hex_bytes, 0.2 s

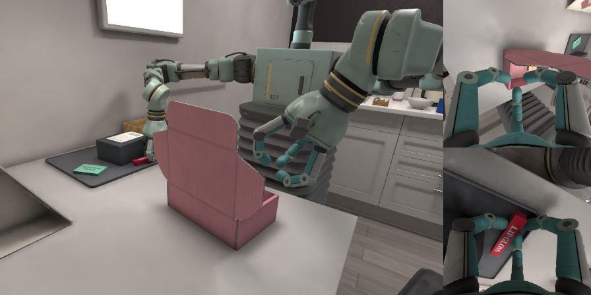R -221 373 878, -3 100 -4, 76 0 -65, 25, tips 0 -25 133, 19 11 132, -13 8 134. L 99 183 412, -44 86 26, -89 -46 2, 24, tips 0 20 133, 18 -10 133, -17 -10 133. Base. Camera 381, 2 34 94, 100 -5 0

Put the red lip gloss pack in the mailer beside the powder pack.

80780B7DE800800800E0B80083F7E97BE7D27DD8048017E7800800800800800800D39800800800800800800800800800800800800
